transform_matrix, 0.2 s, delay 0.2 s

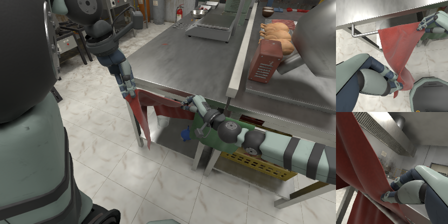R 527 158 895, 16 80 -58, 65 36 67, 0, tips 12 34 106, 18 43 106, 3 41 107, -10 39 103. L 359 246 1052, -34 -51 -79, -69 -44 58, 0, tips 12 -33 105, 17 -41 105, 2 -40 105, -10 -38 102. Camera 126 35 1298, 62 29 -73, 43 -90 0
right matrix: -0.746 0.647 0.155 0.527 0.479 0.361 0.800 0.158 0.462 0.672 -0.580 0.895; gripper: 0.000; thumb: 0.012 0.034 0.106; index: 0.018 0.043 0.106; middle: 0.003 0.041 0.107; ring: -0.010 0.039 0.103
left matrix: 0.640 -0.691 -0.336 0.359 -0.740 -0.437 -0.511 0.246 0.206 0.576 -0.791 1.052; gripper: 0.000; thumb: 0.012 -0.033 0.105; index: 0.017 -0.041 0.105; middle: 0.002 -0.040 0.105; ring: -0.010 -0.038 0.102

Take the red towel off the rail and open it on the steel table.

right thumb: 0.012 0.043 0.104; index: 0.018 0.038 0.104; middle: 0.003 0.037 0.105
left matrix: 0.640 -0.691 -0.336 0.359 -0.740 -0.438 -0.510 0.245 0.206 0.575 -0.792 1.052; thumb: 0.015 -0.056 0.096; index: 0.016 -0.027 0.099; middle: 0.004 -0.035 0.102; ring: -0.010 -0.039 0.102
